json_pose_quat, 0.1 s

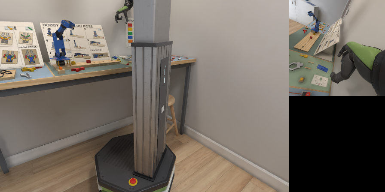R 383 -558 1092, -7 14 -99, 68 73 6, 43, tips 15 7 118, 15 87 120, 6 44 74, -10 40 66. Base. Camera -364 715 990, 36 -86 -37, -92 -39 0
{"arm": {"position": [0.383, -0.558, 1.092], "rotation": [0.057, -0.361, -0.929, -0.055], "gripper": 0.043, "thumb": [0.015, 0.007, 0.118], "index": [0.015, 0.087, 0.120], "middle": [0.006, 0.044, 0.074], "ring": [-0.010, 0.040, 0.066]}, "base": [0.000, 0.000, 0.000]}

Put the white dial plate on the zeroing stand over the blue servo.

{"arm": {"position": [0.382, -0.559, 1.089], "rotation": [0.058, -0.361, -0.929, -0.056], "ring": [-0.010, 0.040, 0.065]}}
